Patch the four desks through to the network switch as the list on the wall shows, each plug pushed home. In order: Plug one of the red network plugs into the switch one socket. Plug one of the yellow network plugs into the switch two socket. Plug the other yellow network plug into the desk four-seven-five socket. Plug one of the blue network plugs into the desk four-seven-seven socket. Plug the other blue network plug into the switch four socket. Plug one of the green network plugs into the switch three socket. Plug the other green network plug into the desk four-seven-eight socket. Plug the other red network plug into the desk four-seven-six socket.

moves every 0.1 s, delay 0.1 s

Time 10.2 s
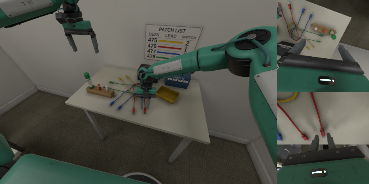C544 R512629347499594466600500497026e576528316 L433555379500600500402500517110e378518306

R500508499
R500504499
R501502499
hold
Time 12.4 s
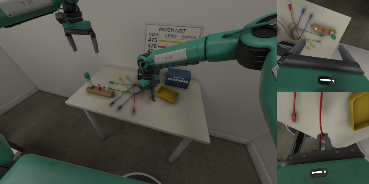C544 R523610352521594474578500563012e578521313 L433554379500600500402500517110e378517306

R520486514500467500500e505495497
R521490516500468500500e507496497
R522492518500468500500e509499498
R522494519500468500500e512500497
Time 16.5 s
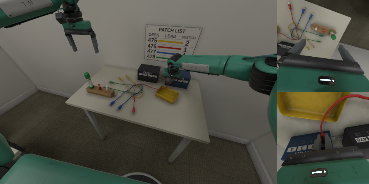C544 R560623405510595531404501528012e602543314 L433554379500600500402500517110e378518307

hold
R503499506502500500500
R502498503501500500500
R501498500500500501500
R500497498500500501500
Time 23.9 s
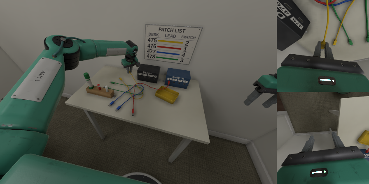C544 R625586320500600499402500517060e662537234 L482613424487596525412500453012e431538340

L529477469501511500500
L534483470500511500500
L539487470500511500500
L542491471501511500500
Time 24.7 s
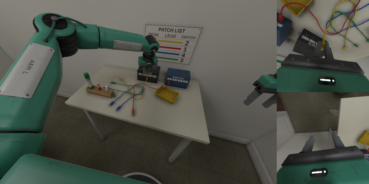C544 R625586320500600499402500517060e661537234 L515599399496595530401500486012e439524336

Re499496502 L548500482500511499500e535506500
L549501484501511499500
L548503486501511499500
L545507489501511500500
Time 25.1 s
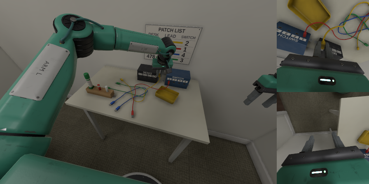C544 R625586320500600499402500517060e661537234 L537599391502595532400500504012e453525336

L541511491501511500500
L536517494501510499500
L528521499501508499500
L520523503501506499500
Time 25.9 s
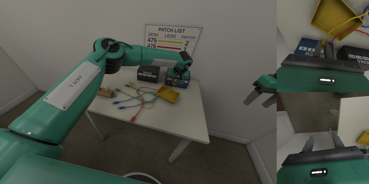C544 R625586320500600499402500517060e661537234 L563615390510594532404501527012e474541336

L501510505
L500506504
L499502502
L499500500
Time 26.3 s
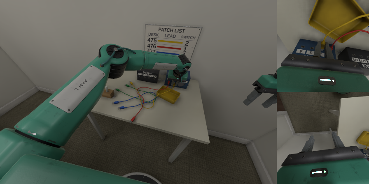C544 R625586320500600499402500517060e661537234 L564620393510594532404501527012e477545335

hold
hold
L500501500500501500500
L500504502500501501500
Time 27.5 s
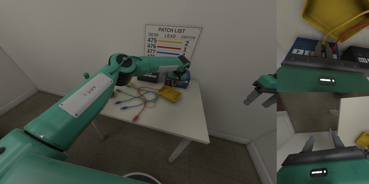C544 R625586320500600499402500517060e661537235 L566624400508595531404499528012e484553333

L503500511503500499500
L503500511503500498500
hold
hold
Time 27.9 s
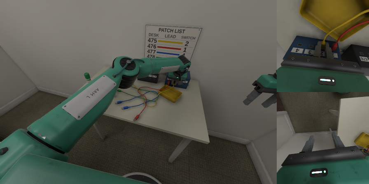C544 R625586321500600500402500517060e661537236 L567624403508594533404498528012e487555333

hold
hold
hold
L501500507
L500499504501500499500
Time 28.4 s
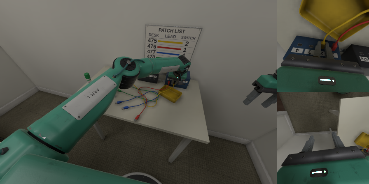C544 R626586321500600500402500517060e662537236 L567624403508594533404498528012e488555333

L500499500
L499499498500500499500
L499498497
hold
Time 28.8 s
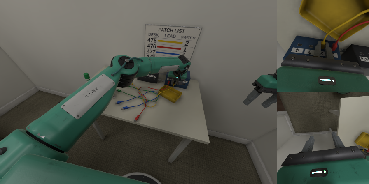C544 R625586320500600499402500517060e661536235 L566624401508594532404499528012e485554333

hold
L499498497499500500514
hold
hold
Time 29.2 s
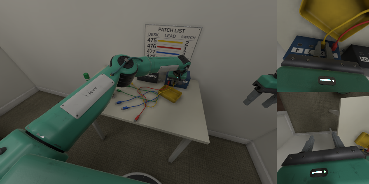C544 R625586320500600499402500517060e661536234 L566624401508594532404499528012e485554332

hold
L498499499500500500482
L498495498
L497490496501500500495
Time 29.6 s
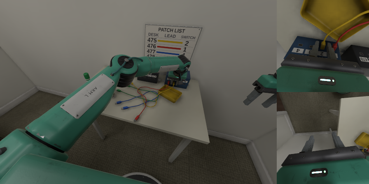C544 R625586320500600499402500517060e661536235 L566624401508595531404499528025e485554333

L494480494501499499500
L488472493501498499509
L479472496501495500500
L471475501501493500500e477476505
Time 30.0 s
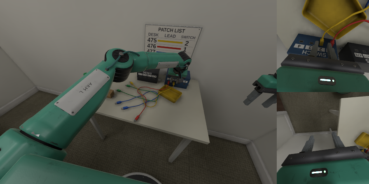C544 R625586320500600499402500517060e661536235 L564617399508594533404499527029e480547334

L463479506502491499500e472476506
L457483508502489499503
L452488509502488500500
L450494510502488500500
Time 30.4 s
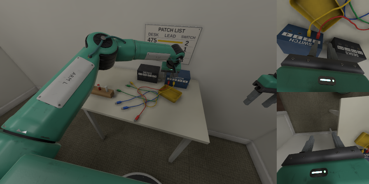C544 R625586320500600499402500517060e661536235 L549607401504593536401499513032e466535337

L449497511502488500500
L448499511502488500500
L449498511503487500500
L449499510503487500500e472491499
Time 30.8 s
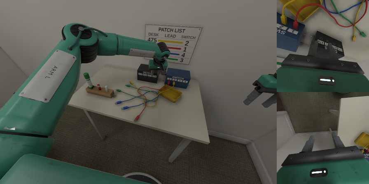C544 R625586320500600499402500517060e661536234 L527606405497592539400500495032e450530338

L452501509502488500500
L454504509502489501500
L457510509502489501500
L463515508502490500500
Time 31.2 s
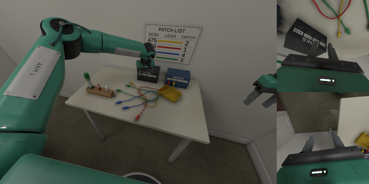C544 R625586320500600499402500517060e661537234 L505607410489590542403500476032e438527338

L469519506502491500500
L474522504502491501500e489520505
L480521503501493501500e492521505
L484517503501495501500e497513503
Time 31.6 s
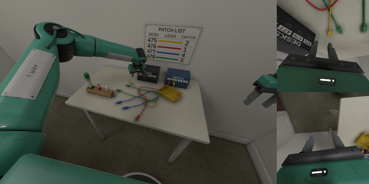C544 R625586320500600499402500517060e661537234 L491615413483589543407500462032e430532338

L490510501501496500500e499508502
L494505500
L497502500
hold
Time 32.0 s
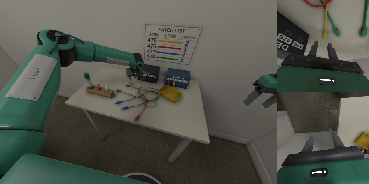C544 R625586320500600499402500517060e661537234 L487621414480588542410500457032e429535339

L499500499
hold
hold
L498503498501499500500
L498509497501499500497
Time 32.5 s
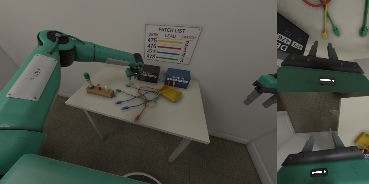C544 R625586320500600499402500517060e661537234 L487621414480588542410500457032e429536339

L498515497
L497519497e500517504
L498518498e498521504
L498514499e499517503
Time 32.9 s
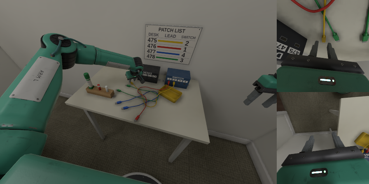C544 R625586320500600499402500517060e661537234 L486628413479588543410500456029e428539340

L499508499e501511502
L499504499
hold
L499500499
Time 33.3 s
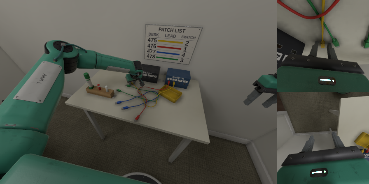C544 R625586320500600499402500517060e661537234 L486632413479588543410500456029e428544341

L499500499500500500471
hold
hold
hold
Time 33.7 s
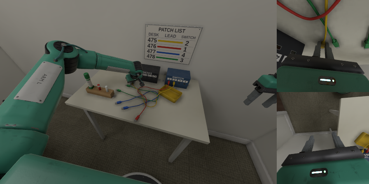C544 R625586320500600499402500517060e661537234 L486633413479588543410500456013e428544341

hold
hold
L500494499
L500488499500502500500
L502482498500507500500
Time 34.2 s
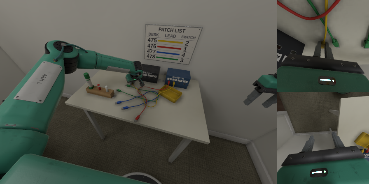C544 R625586320500600499402500517060e661537234 L486632412479588543410500456012e428544341

L505479497500512500500
L508479496501517500500
L512483495501522500500
L515487494501525500500
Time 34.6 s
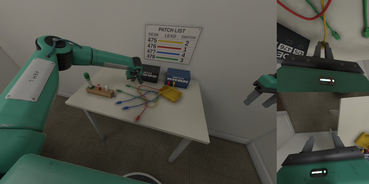C544 R625586320500600499402500517060e661537234 L489624412487588546404500472012e424539339

L517491493501527500500
L516495495501525500500
L513498498501521499500
L511502502501514499500
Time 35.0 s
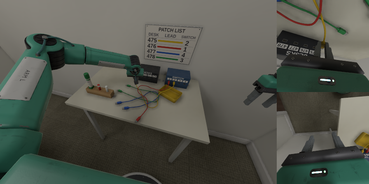C544 R625586320500600499402500517060e661537234 L496620410505587549401500511012e419538338

L508504505501509500500
L505505506500505500500
L502505506
L500504504
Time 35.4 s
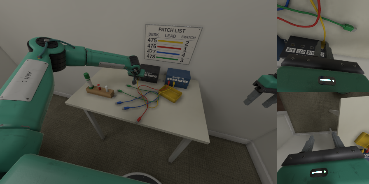C544 R625586320500600499402500517060e661537234 L500622412513587548404500527012e419541339

L499503502
hold
hold
hold
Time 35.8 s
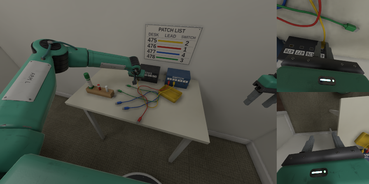C544 R625586320500600499402500517060e661537234 L500624413513587548404500527012e420542339

hold
hold
L501498502
L502497505499500500500e509500502
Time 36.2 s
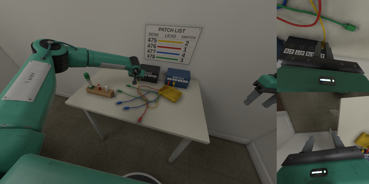C544 R625586320500600499402500517060e661537234 L500623413513587548404500527012e420542339

L502498507
L502499508
L502500509501501500500
L502499509502501500500
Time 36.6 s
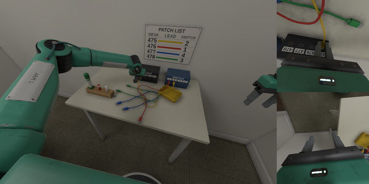C544 R625586320500600499402500517060e661537234 L502623417513587547404500527012e423543340

L503499510502500499500
L503500511503500499500
L503500512504500499500
L503500511
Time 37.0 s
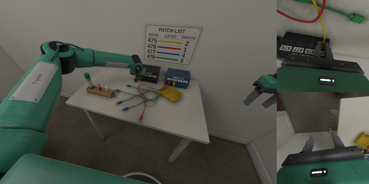C544 R626586320500600500402500517060e662537235 L503624420513586549404499527012e425544341

L502500510503500499500
hold
hold
L501499507502500499500
L500499504
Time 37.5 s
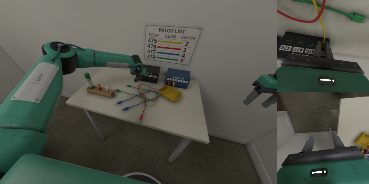C544 R626586321500600500402500517060e662537236 L503624421513587548404499528012e426545342

L500499501501500499500
L499498498500500500500
hold
L500498498
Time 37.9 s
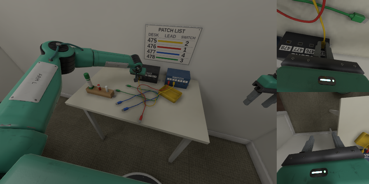C544 R626586320500600499402500517060e661537235 L502624420513587548404499527012e425544340

hold
hold
L499498498500500499514
hold
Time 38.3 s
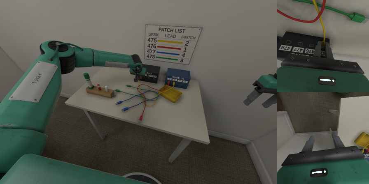C544 R625586320500600499402500517060e661537234 L502624419513587548404499527012e425544340

hold
hold
L499499499500500500482
L499496497
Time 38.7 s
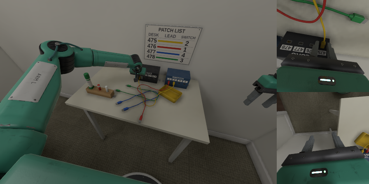C544 R625586320500600499402500517060e661537234 L502623419513587548404500527026e424544340

L498490495
L496481490500497500508
L493472484500493500516
L489467479500486500500
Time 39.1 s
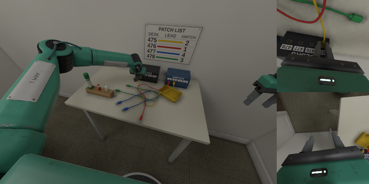C544 R625586320500600499402500517060e661537233 L502621417512587547403500526021e423542339

L488477479498480500500
L486483479497475500500e506479495
L484486476497470500503e508480495
L483488472498468500500
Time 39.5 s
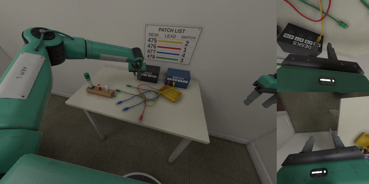C544 R625586320500600499402500517060e661537234 L497610409499588548400500497029e422531337

L481491471498468500500
L480495471497468499500
L480499471497469498500
L480500470498468498500
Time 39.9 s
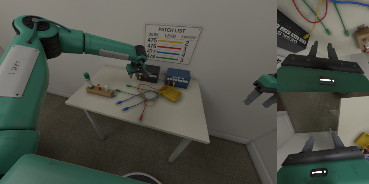C544 R625586320500600499402500517060e661537235 L490605397478589539413500450032e423525335

L481499468498467499500
L482499468498468499500e498495498
L482500470498469498500e495496498
L482503471498469497500e492500498
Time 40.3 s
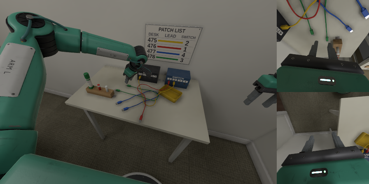C544 R625586320500600499402500517060e661537234 L482606383465591522447500415032e422523334

L483507472499468497500
L484512474499468498500
L486516476499468498500
L487520479500470498500
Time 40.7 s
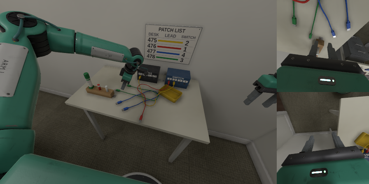C544 R625586320500600499402500517060e661536235 L475609371462593503493500400032e417524333

L489522482501471498500
L491520485500475498500
L492516488500481498500e494508501
L494511491500487499500
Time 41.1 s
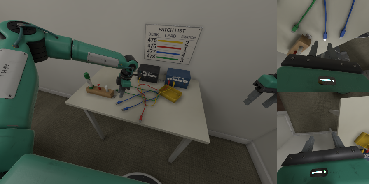C544 R625586320500600499402500517060e661537234 L470618363467594487536500407032e411529333

L497506494500492499500
hold
hold
L499499500501500500500
